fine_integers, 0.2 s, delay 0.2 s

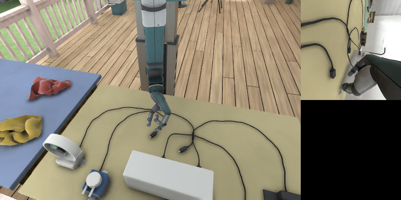R 541 141 66, 69 -34 -64, 41 91 -4, 13, tips 15 27 124, 16 67 125, 6 44 74. Camera 936 268 646, -66 -22 -72, -27 96 -5
54099,14145,6578,4580,22268,-2657,1316,1521,2707,12438,1558,6690,12509,639,4355,7414

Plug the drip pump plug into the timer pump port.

54079,14043,2520,4583,22355,-2684,1716,1521,2407,12438,1558,6890,12509,609,4299,7406
